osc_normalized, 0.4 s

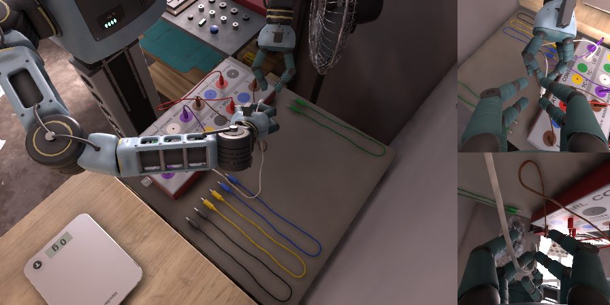R 487 57 127, -30 77 -56, -88 -45 -16, 44, tips 19 -30 131, 19 30 131, -19 8 126, -19 -8 126. L 481 113 180, 32 -54 -78, -85 -53 1, 16, tips 19 17 131, 19 -16 131, -19 -16 131, -19 16 131. Base. Camera 745 -328 751, -34 35 -87, 77 64 -4

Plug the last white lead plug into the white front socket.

[-0.466, -0.412, 0.226, -0.594, -0.398, 0.314, 0.23, 0.000, 0.000, 0.000, 0.000, 0.000, 0.000, 0.000, 0.000, 0.000, 0.000, 0.000, 0.000, 0.116, 0.007, 0.012, -0.074, 0.653, 0.479, 0.69, 0.000, 0.000, 0.000, 0.000, 0.000, 0.000, 0.000, 0.000, 0.000, 0.000, 0.000, 0.000, 0.000, 0.000, 0.000]
